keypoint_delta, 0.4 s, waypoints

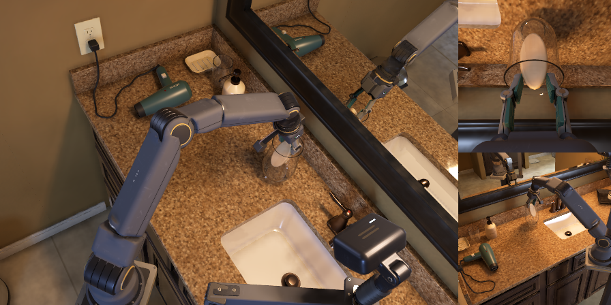R 287 930 680, 27 94 21, -61 0 79, 39. Camera 1103, 10 82 56, 99 -12 0

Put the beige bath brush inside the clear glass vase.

R503539503493501505504501490
